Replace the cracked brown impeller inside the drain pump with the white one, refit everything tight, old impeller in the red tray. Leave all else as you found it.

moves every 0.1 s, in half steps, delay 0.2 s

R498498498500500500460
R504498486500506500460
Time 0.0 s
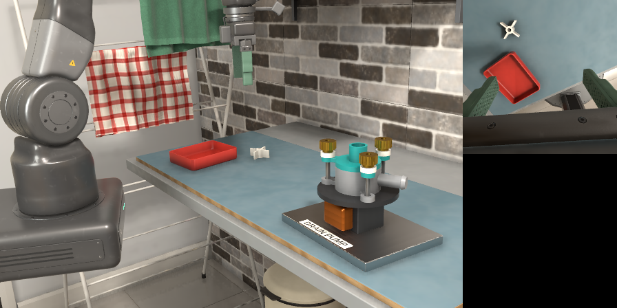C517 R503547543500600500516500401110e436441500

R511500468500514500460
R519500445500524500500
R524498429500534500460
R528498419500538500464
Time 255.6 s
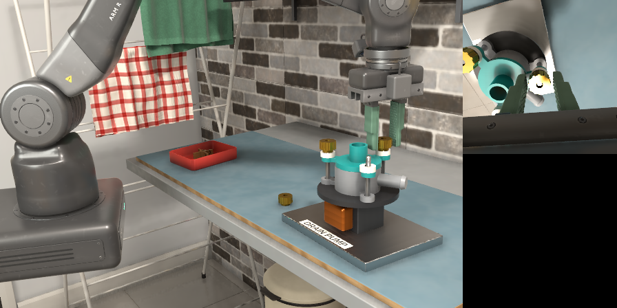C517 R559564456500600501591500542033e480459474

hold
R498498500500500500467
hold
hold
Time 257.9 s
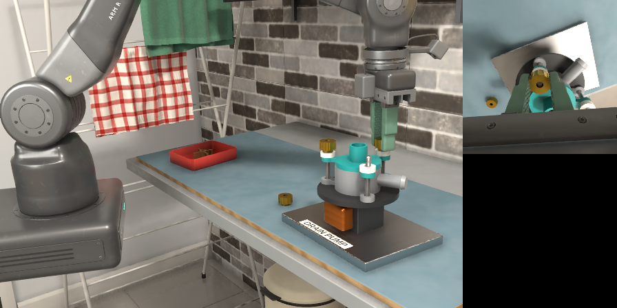C517 R558564456500600500511500401024e480459475

R498498500500614500500
R498498500500614500500
R498498500500614500500
R498498500500606500500
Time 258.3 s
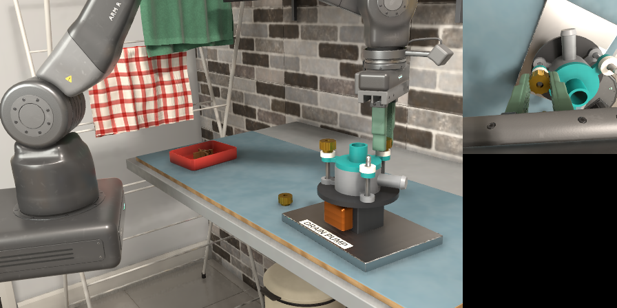C517 R558564456500600500435500424024e480459475

R498498500500570500500
R498498500500528500500
hold
hold
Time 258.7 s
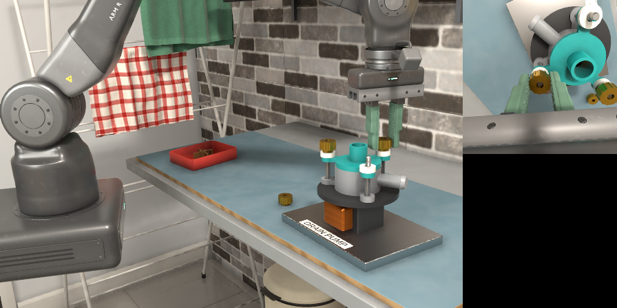C517 R559564456500600500401500483025e480459475

R498498500500528500500
R498498500500552500500
R498498500500540500500
hold
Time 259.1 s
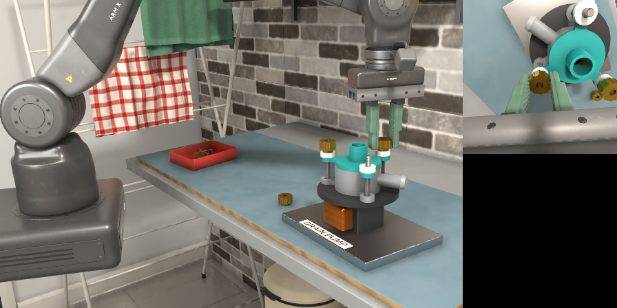C517 R559564456500600500400500493024e480459475

hold
hold
R498500500500504500514
hold
hold
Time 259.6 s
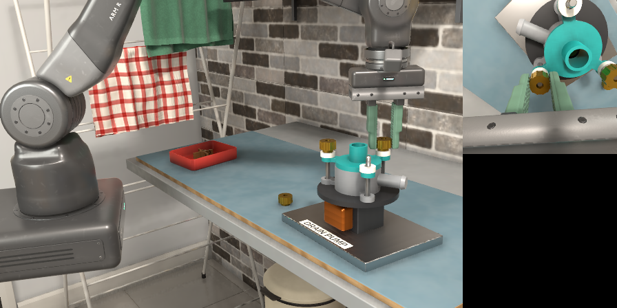C517 R559564456500600500400500509024e480459475

hold
hold
hold
hold
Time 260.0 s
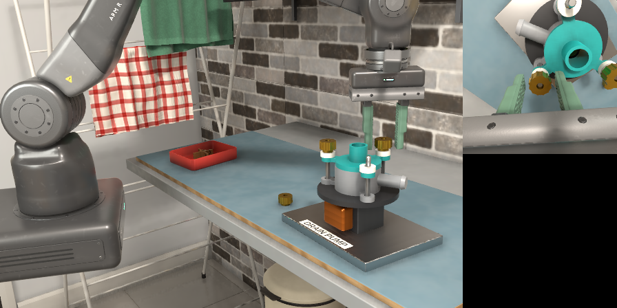C517 R559564456499600500401499510038e481459474

hold
R498480502500488500500
R496464502500476500500
R486460506500468498500
R476466511500466498500
R460478517500464500500
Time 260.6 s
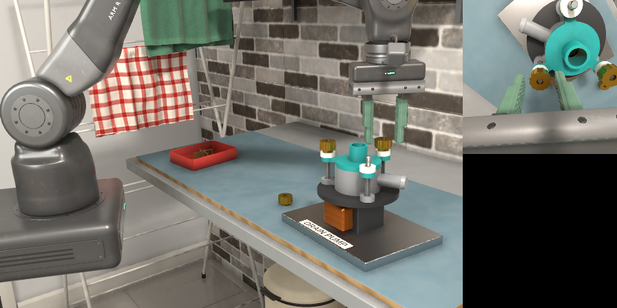C517 R558561456499600500400499502038e479458475

R449492523500464500500
R443498528500464500500
R441498528500462500500
R443500528500462500500
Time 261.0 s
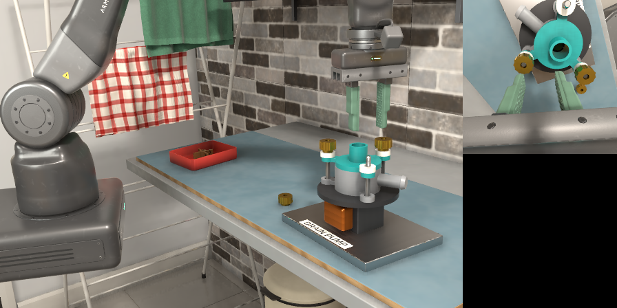C517 R551556459500600500403500476038e471453476

R445504525500464500500
R449510525500464500500
R453516525500464502500
R459524527500464502500
